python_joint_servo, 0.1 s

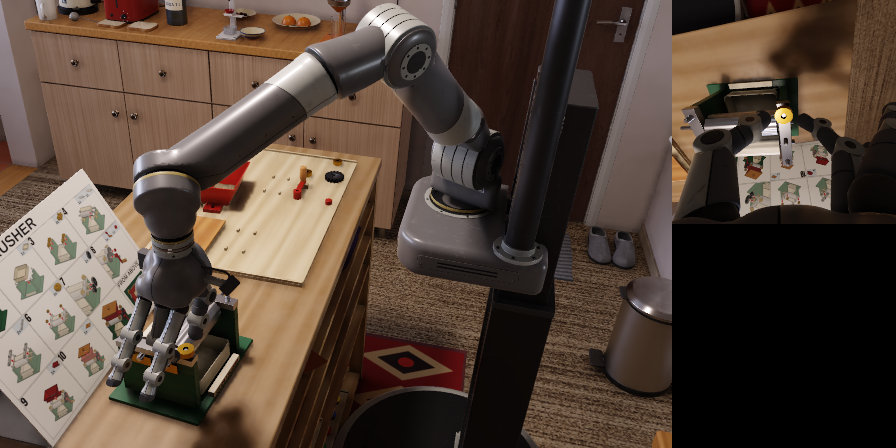R joints -65 40 -18 79 -8 75 -54, 440 514 154, 0 0 -100, 19 98 0, 35, tips 0 -30 176, 30 124 157, 0 28 178, -30 123 159. Torso joints 798. Base. Camera 37 1229 877, 19 -82 -53, -97 -25 4
arm.servo_j([-1.133, 0.692, -0.306, 1.377, -0.148, 1.303, -0.950])
arm.gripper.move(0.035)
arm.move_thumb(0.000, -0.030, 0.176)
arm.move_index(0.030, 0.124, 0.157)
arm.move_middle(0.000, 0.028, 0.178)
arm.move_ring(-0.030, 0.123, 0.159)
torso.move(0.798)
base.move(0.000, 0.000, 0.000)

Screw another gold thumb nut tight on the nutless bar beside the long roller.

arm.servo_j([-1.133, 0.692, -0.306, 1.372, -0.151, 1.309, -0.951])
arm.gripper.move(0.036)
arm.move_index(0.030, 0.124, 0.158)
arm.move_middle(0.000, 0.028, 0.177)
arm.move_ring(-0.030, 0.126, 0.156)
